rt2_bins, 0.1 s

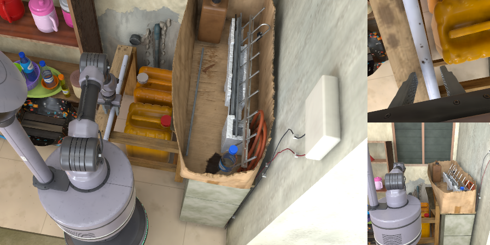R 494 59 27, -1 0 -100, 2 -100 0, 48. Camera -432 -326 1765, 47 1 -88, 15 -99 7

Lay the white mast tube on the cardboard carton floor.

0 128 128 127 128 128 128 143
